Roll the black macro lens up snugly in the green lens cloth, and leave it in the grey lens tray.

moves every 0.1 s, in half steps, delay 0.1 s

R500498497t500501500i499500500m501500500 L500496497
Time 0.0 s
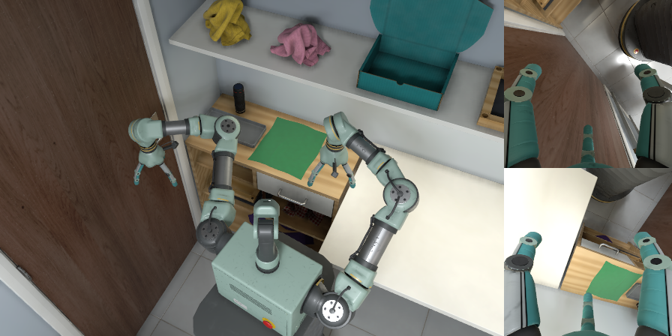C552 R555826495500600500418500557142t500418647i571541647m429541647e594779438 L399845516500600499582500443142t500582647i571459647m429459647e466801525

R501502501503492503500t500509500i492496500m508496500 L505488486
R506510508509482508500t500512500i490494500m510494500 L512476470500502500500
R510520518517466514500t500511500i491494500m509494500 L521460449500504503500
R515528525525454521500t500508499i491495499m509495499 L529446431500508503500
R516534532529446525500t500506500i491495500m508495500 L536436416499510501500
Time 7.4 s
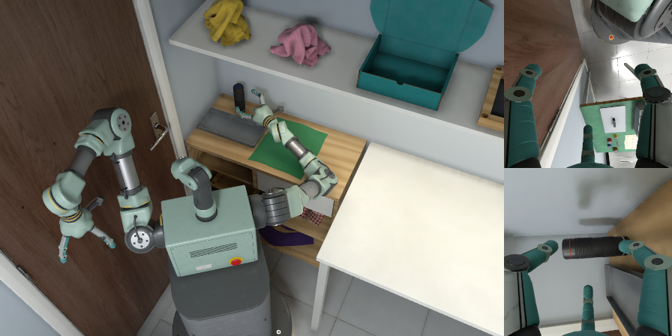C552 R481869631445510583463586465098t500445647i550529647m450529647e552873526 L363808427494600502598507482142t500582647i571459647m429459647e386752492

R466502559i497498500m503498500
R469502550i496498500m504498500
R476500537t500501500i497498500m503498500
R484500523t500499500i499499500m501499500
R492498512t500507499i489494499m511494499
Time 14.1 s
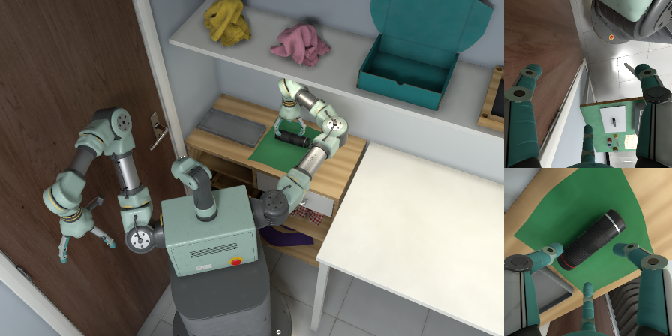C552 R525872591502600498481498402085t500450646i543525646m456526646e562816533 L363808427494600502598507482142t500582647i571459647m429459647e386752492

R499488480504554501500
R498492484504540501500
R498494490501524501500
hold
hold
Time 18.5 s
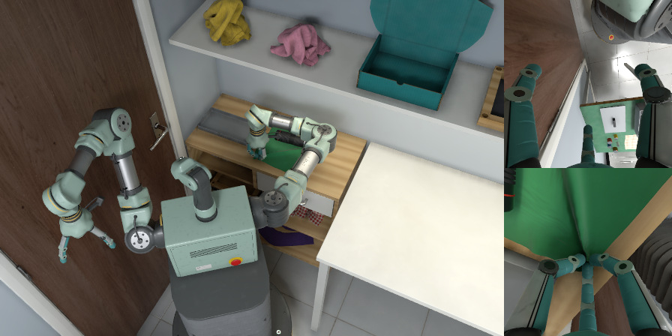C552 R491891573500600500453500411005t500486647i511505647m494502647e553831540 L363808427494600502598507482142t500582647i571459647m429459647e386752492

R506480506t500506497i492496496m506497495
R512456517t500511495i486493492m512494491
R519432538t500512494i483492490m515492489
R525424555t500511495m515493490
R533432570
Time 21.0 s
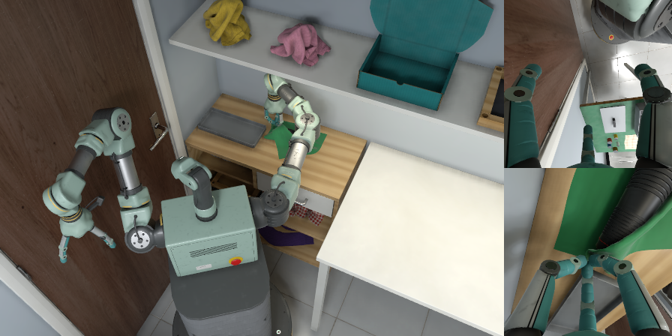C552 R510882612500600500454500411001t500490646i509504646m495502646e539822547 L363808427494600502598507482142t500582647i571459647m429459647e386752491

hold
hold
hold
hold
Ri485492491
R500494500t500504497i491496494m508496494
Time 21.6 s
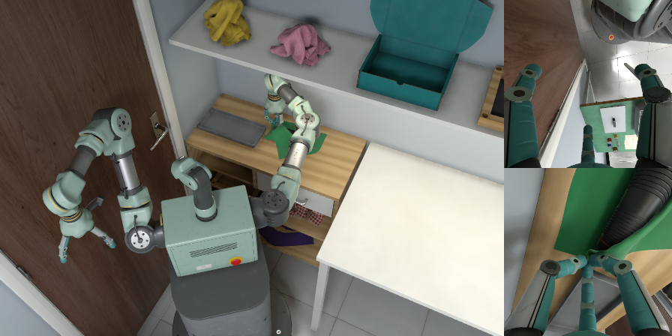C552 R510882612500600500453500411001t500490646i509504646m495502646e539822547 L363808427494600502598507482142t500582647i571459647m429459647e386752491

R502492504t500493500i503503499m494505499
R503486506t500484501i513509501m483511501
R504480507t500483501i516510501m481513501
R506470506
R507452493t500496500i506504500
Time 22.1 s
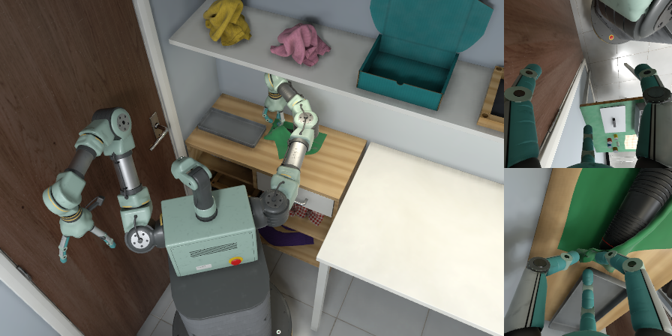C552 R511879614500600500453500412036t500473646i522513646m478512646e537821548 L363808427494600502598507482142t500582647i571459647m429459647e386752491

R509438473m498502500
R521448437
R532470409
R541488384
R545494369
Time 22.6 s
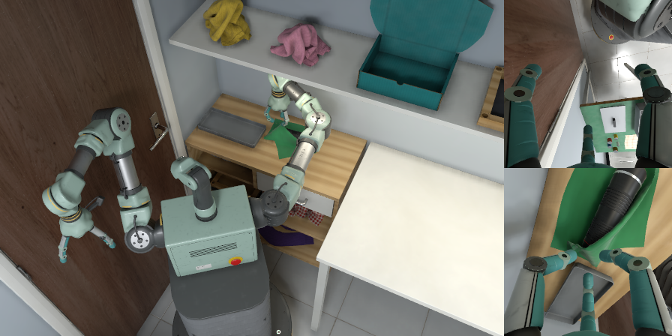C552 R516870600501600501453501411040t500472647i524514646m476514646e553816540 L363808427494600502598507482142t500582647i571459647m429459647e386752491

R545496363
R543496364
R535498384
R529498409
R517498442
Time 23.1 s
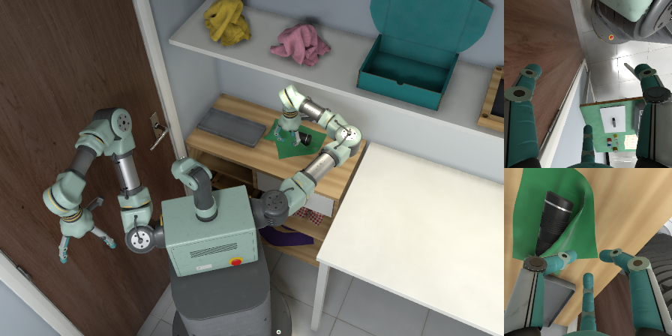C552 R525870573500600501453501411040t500472647i524514646m476514646e574818522 L363808427494600502598507483142t500582647i571459647m429459647e386752492

hold
hold
hold
hold
R499496499500502500500
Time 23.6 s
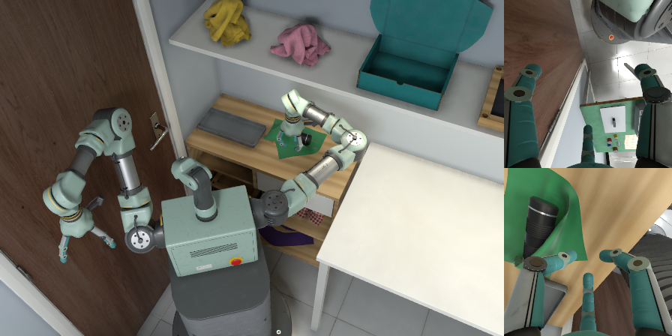C552 R526870569500600500453500412040t500472647i524514646m476514646e576819520 L363808427494600501598507482142t500582647i571459647m429459647e386752492

R496500502500512500500
R489506506500524500500
R483512512500540500500
R479516516500552500500
R476518519500562500500
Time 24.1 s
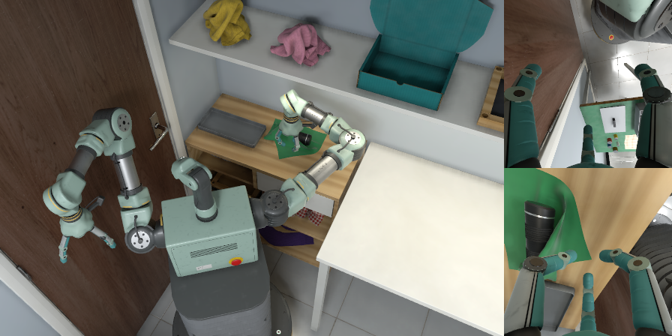C552 R524873572500600500435500424040t500472647i524514646m476514646e574820523 L363808427494600502598507482142t500582647i571459647m429459647e386752492

R475520520501566499500
R475522520501566499500
R475522520501566499500
R476534516500560500500
R481548515500552500500
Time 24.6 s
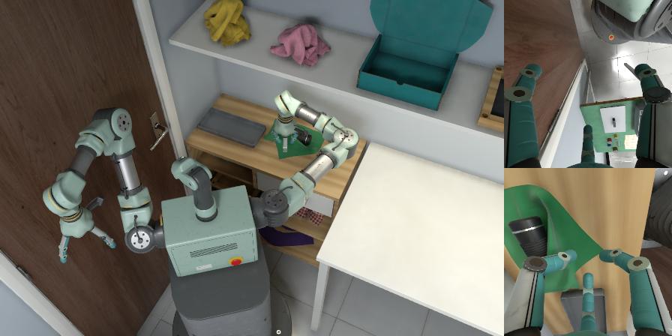C552 R519878577501600500406500465040t500472647i524514646m476514646e569825528 L363808427494600502598507482142t500582647i571459647m429459647e386752492

R487558507500532500500
R493556504
R497546500501504501500
R500534497
R500518497
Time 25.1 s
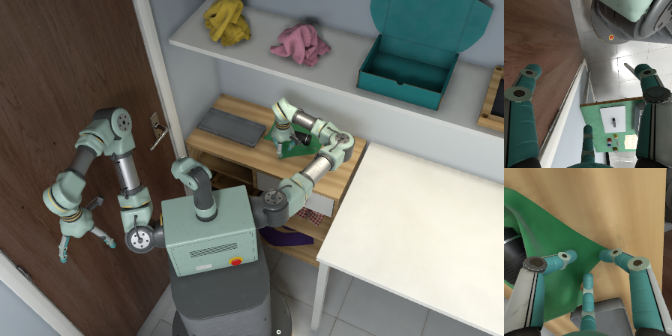C552 R517891578500600500402500479040t500472647i524514646m476514646e568832529 L363808427494600502598507482142t500582647i571459647m429459647e386752492

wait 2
Ri500499501m500499501
hold
Rt500503501i498498501m502498501
R501504499t500504500i496498500m504497500
R503504500t500505500i495498500m504497500
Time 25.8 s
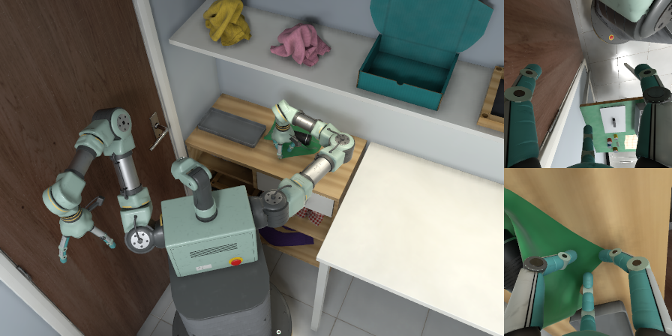C552 R517891578500600500402500479037t500474647i524513647m477513647e568832529 L363808427494600502598507482142t500582647i571459647m429459647e386752492

Rt500506500i495498500m505497500
Ri496498500m504498500
Rt500505500i496498500m504498500
Rt500505500i496497500m504498500
Rt500505500m504498500
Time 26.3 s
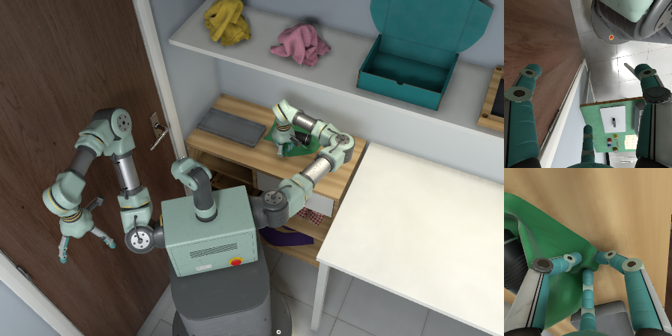C552 R518891578500600500402500479022t500482646i517510646m483510646e568832529 L363808427494600502598507482142t500582647i571459647m429459647e386752492

Rt500504500i497498500m504498500
Rt500504500i497498500m504498500
Rt500504500i497498500
Rt500504501i497498501m503498501
Rt500504501i497498501m503498501
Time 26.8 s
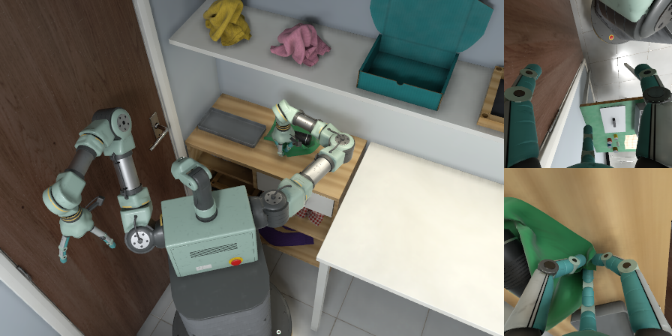C552 R517891578500600500402500479009t500489646i512507646m489507646e568832529 L363808427494600502598507482142t500582647i571459647m429459647e386752492

Rt500504501i497498501m503498501
Rt500505500i496498500m504498500
Rt500506500i495497500m505497500
Rt500501499i494497499m502499499
Rt500503498i497498498m503498498
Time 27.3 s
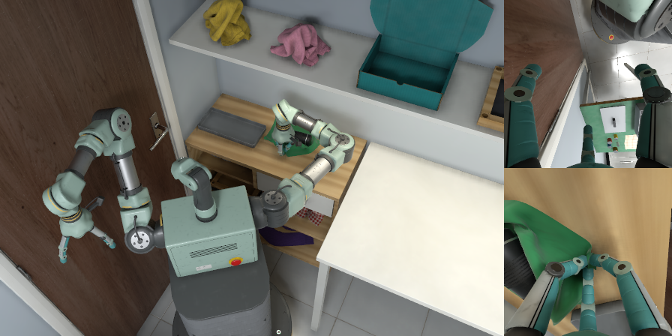C552 R517891578500600501402500479003t500493648i509506648m491506648e568832529 L363808427494600502598507482142t500582647i571459647m429459647e386752492

R501504499499498499500t500509496i491495495m509494495
R510482501499490499500t500514494i486492492m515491492
R520458505500480500500t500516492i482489489m519489489
R536434509500468500500
R546426510500460500500m518488488
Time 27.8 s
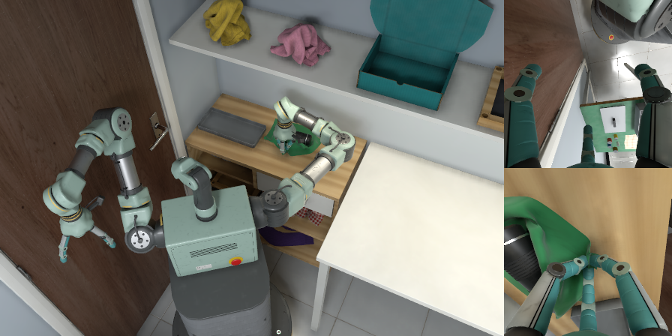C552 R521885580500600500405500469002t500493648i508506648m492506648e569828528 L363808427494600501598507482142t500582647i571459647m429459647e386752492

R554434513500456500500
R558446514500456500500
R561462517500456500500i483489488
R563472521501456499500
R563486527501454499500
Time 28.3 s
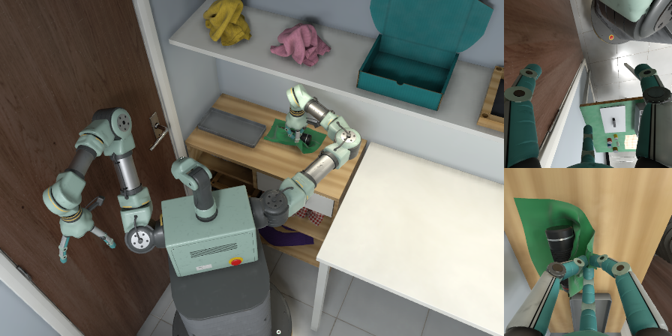C552 R534875584500600500421500439002t500493648i508506648m492506648e572821525 L363808427494600502598507482142t500582647i571459647m429459647e386752492

R563496529501454499500
R563506532500456500500
R562512534500460500500
R553518531501466499500
R540524527501474499500
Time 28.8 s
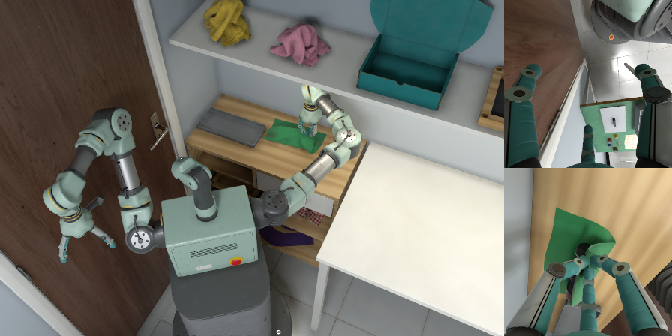C552 R549876591500600500445500417002t500493648i508506648m492506648e572821525 L363808427494600502598507482142t500582647i571459647m429459647e386752492

R530528523501482499500
R523528519500488500500
R514518511500492500500
R506506506
hold
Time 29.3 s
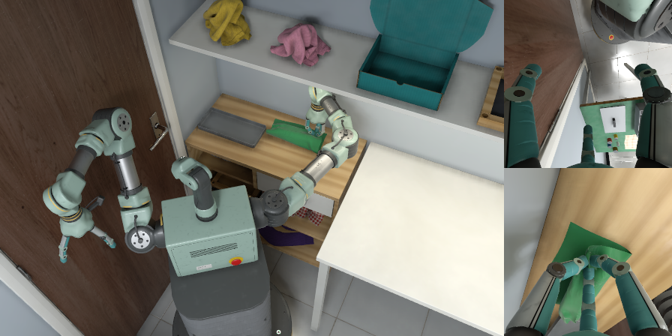C552 R554882595500600499454499411002t500493648i508506648m492506648e570823527 L363808427494600501598507482142t500582647i571459647m429459647e386752492

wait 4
R497496497
hold
hold
R499494499t500512493i486491490m515490490
R500494503t500497497i500499496m501498496
R502490504t500481499i515507499m485507499
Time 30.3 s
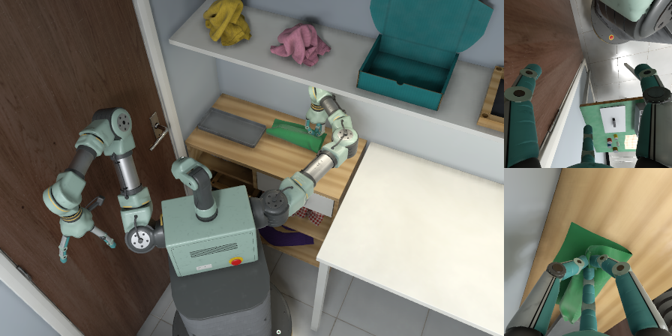C552 R554882596500600500454500411002t500493648i508506648m492506648e570822527 L363808427494600502598507482142t500582647i571459647m429459647e386752492

R503488506t500480499i520511500m480511500
R503480506t500478500i520511501m480511501
R502470507t500488500i511506500m489506500
R489450506
R470440502
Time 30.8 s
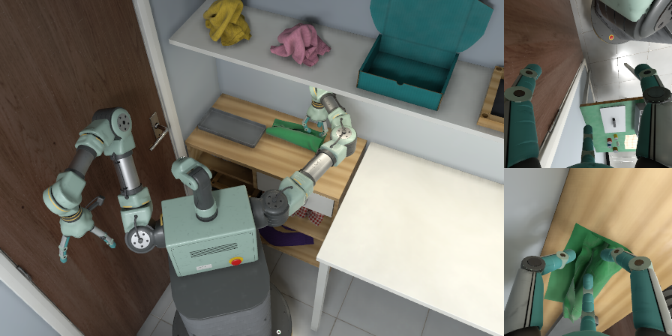C552 R554878597500600500453500411049t500468646i528516646m472516647e568820529 L363808427494600501598507482142t500582647i571459647m429459647e386752492

R435450502
R407472502
R402490504
R422498503
R455500501
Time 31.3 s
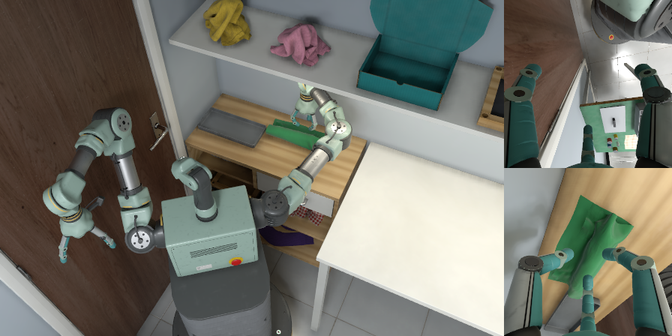C552 R538871599500600500454500411050t500467647i529516646m471517647e562817533 L363808427494600502598507482142t500582647i571459647m429459647e386752492

R480498498
hold
hold
hold
R488510489t500496500i504502500m496502500
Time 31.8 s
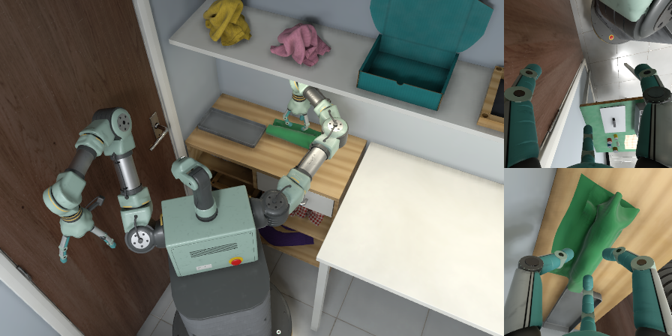C552 R535871599500600500453500411050t500467647i529516646m471517647e561817534 L363808427493600502598507482142t500582647i571459647m429459647e386752491

R478526479t500493500i506504500m494503500
R472538471i505503500m495503500
R474542472
R481538479
R487534488
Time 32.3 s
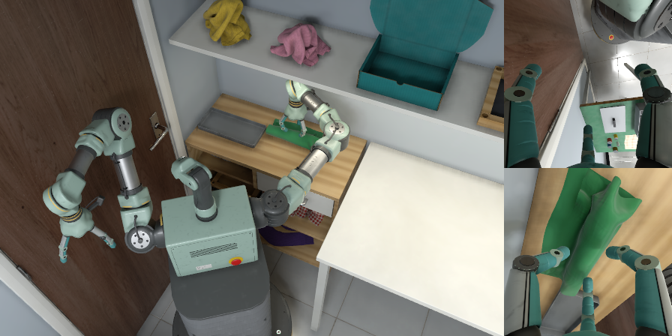C552 R530878595500600500454500411063t500460647i534520646m466520647e563822533 L363808427494600502598507482142t500582647i571459647m429459647e386752492

R494530494
R497526497
R500518497
R498506496
R494502483t500501500
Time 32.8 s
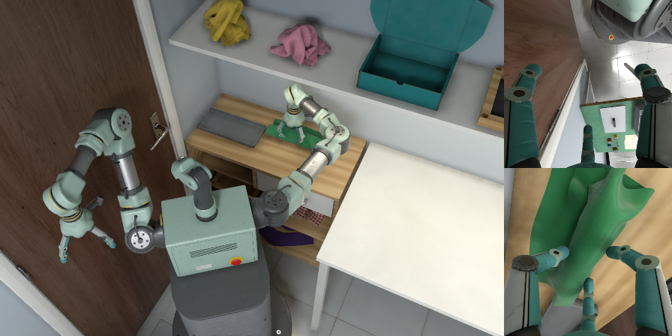C552 R529884594500600500454500411064t500459647i534520646m466522646e564825533 L363808427494600502598507482142t500582647i571459647m429459647e386752492

R487500471m499498500
R479500458t500502500
R478498457
R484498468t500503500
hold
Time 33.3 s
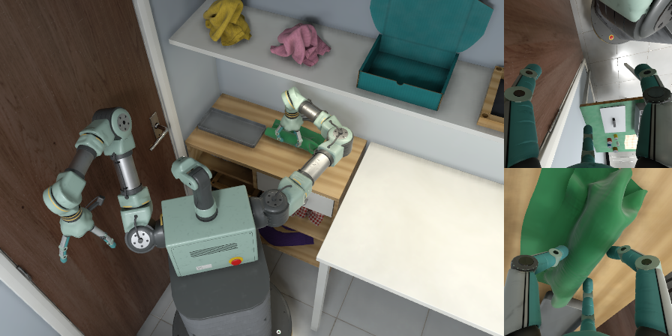C552 R526885588500600500454500411065t500458647i534520646m465520646e567825530 L363808427494600501598507482142t500582647i571459647m429459647e386752492

hold
R497498497500500500500t500504499
hold
hold
hold
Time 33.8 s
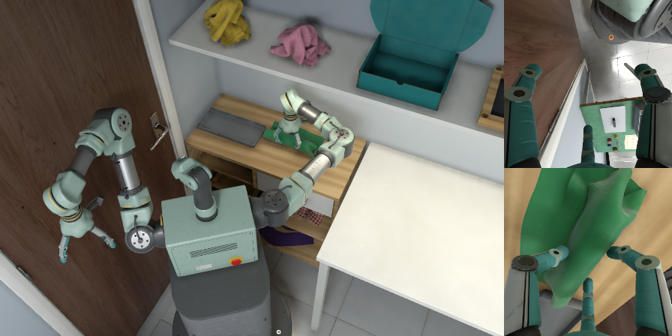C552 R525885587500600500454500411065t500459647i534520646m465520646e567825530 L363808427494600502598507482142t500582647i571459647m429459647e386752492

R500470497t500502500i497498500m504498500
R497448494501500499500t500501500i496497500
R488446478517500491500t500499500m504498500
R478466460529500484500i496497500m504498500
R475492451536500482500t500512497i487492496m513492496
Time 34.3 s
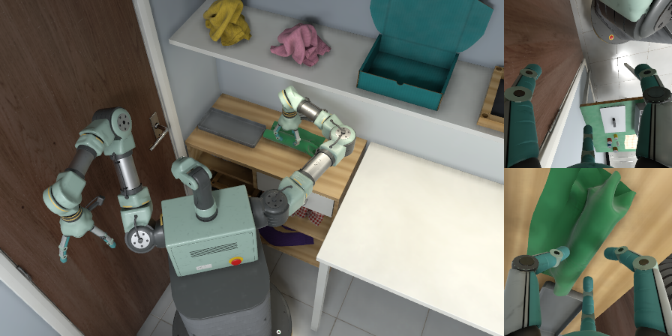C552 R524878584505600508454510412058t500459646i530517646m469518646e569822528 L363808427494600501598507482142t500582647i571459647m429459647e386752492

R478508457532500484500t500503500i498499500m502499500
R490520479520500491500t500504501m499500501
R503522506t500503500i496498499m504498499
R515516531501500499500t500515496i482490493m518490493
R522508543t500501500i502501501m498501501
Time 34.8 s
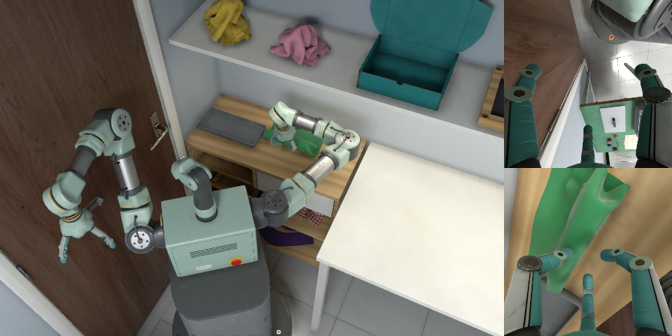C552 R523881581512597523455526415035t500471645i520512644m479512644e571824526 L363808427494600502598507482142t500582647i571459647m429459647e386752492

R524502547i508505503
R527504547t500491503
R527500547t500495502
R525492546m498501500
R522482546t500500501
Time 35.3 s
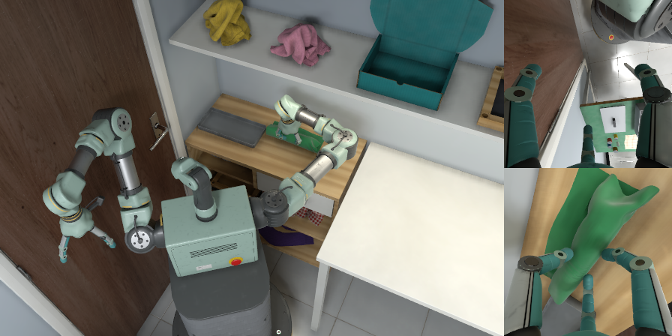C552 R529882593512597522455526414050t500465647i528517647m472517647e569824528 L363808427494600502598507482142t500582647i571459647m429459647e386752492

R522478546t500502500m499500500
R525482549t500502499i501499500
R525486549m498500500
R527492550
R525496549i501500500
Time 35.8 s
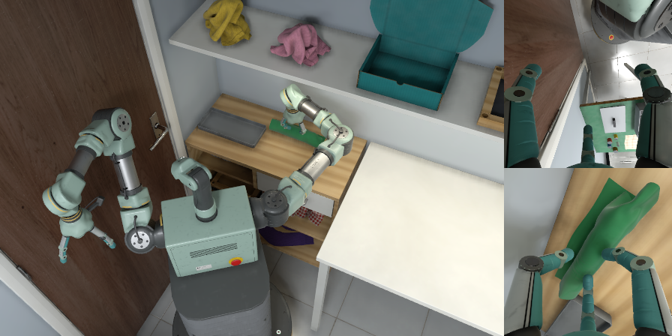C552 R534878604512597522455526414049t500467647i528516646m472516646e565823531 L363808427494600502598507482142t500582647i571459647m429459647e386752492

R522500540
R518502531
R509504517i501502501
R503500506m498502501
R496484493i501503501
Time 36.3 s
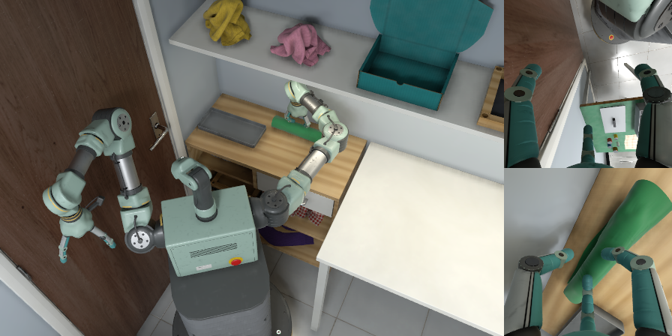C552 R538878611512597523455526414049t500467647i529515646m472515646e562823534 L363808427494600502598507482142t500582647i571459647m429459647e386752492

R493466485
R487456473
R484458468i499500500m501500500
R487472473e506482494
Re500490500
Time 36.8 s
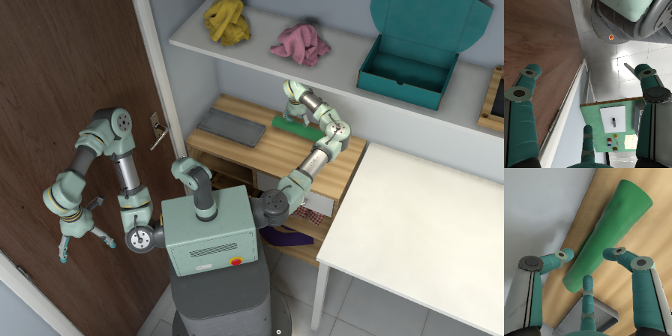C552 R536871606513597523455526415051t500467647i529517647m471517647e564819532 L363808427494600502598507482142t500582647i571459647m429459647e386752491

R497494494i500499500
hold
hold
hold
hold
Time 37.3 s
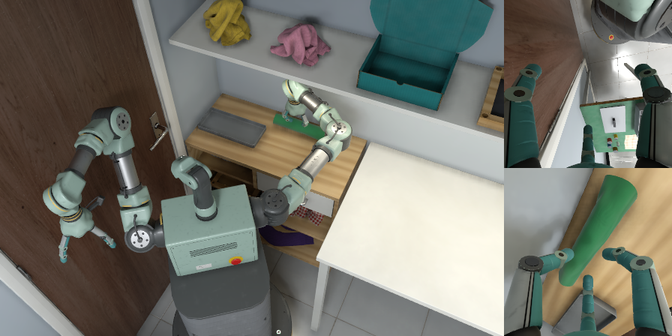C552 R535871606512597523455526414050t500467647i529516647m471517647e564818532 L363808427494600501598507482142t500582647i571459647m429459647e386751492

hold
hold
hold
hold
hold
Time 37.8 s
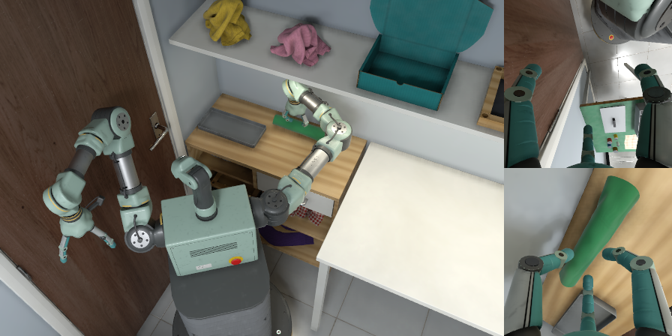C552 R535871606512597523455526414050t500467647i529516647m471517647e564818532 L363808427494600502598507482142t500582647i571459647m429459647e386751492

hold
hold
hold
hold
hold
Rt500488500i499500500m501499500
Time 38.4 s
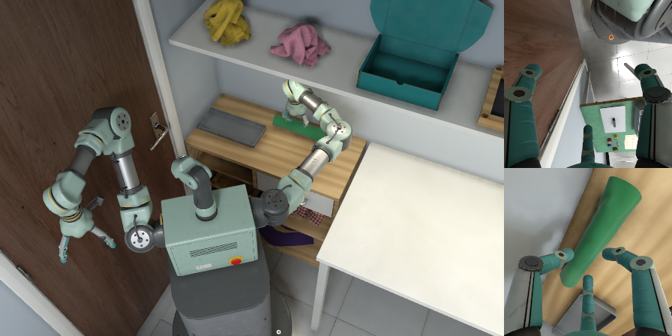C552 R535871606512597523455526414050t500467647i529516647m471517647e564818532 L363808427494600502598507482142t500582647i571459647m429459647e386751492

Rt500474501
Rt500474500
hold
hold
hold
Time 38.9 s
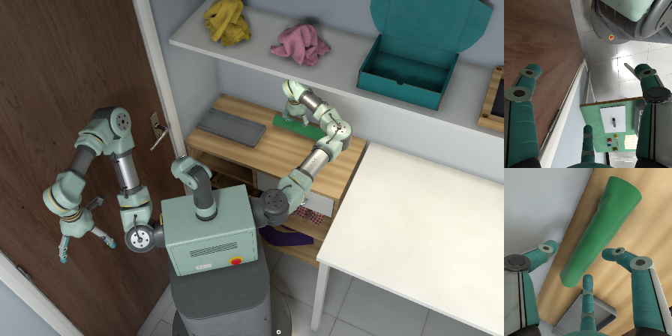C552 R535871606512597523455526414067t500440647i528516647m472516647e564818532 L363808427494600502598507482142t500582647i571459647m429459647e386751492

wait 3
R487508476493500504500t500499500
R476520455483500509500
R469530437478500512500
R470534439478500512500
R479536461483500509500
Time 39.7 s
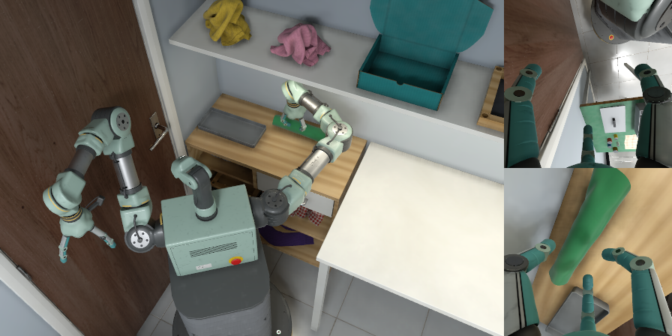C552 R531875598507599513454515412068t500438647i528516647m472516647e566820531 L363808427494600502598507482142t500582647i571459647m429459647e386751492

R494532489
R509524520
R519512538
R522510546
R522514543
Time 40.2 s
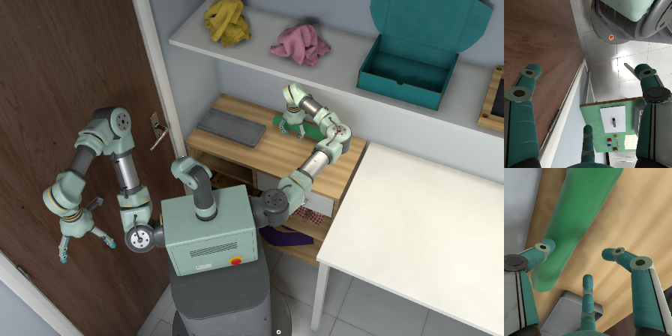C552 R532881599504600508454509412069t500437647i528516647m472516647e563823533 L363808427494600502598507482142t500582647i571459647m429459647e386751492

R518524533
R513532524
R509538514t500501501
R504538507t500504502
R502524504
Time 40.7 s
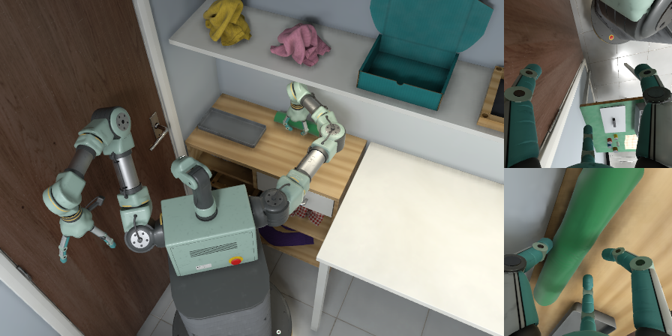C552 R536887606505600508454509412071t500435647i528516647m472516647e559826536 L363808427494600502598507482142t500582647i571459647m429459647e386751492

Rt500502500
hold
hold
hold
hold
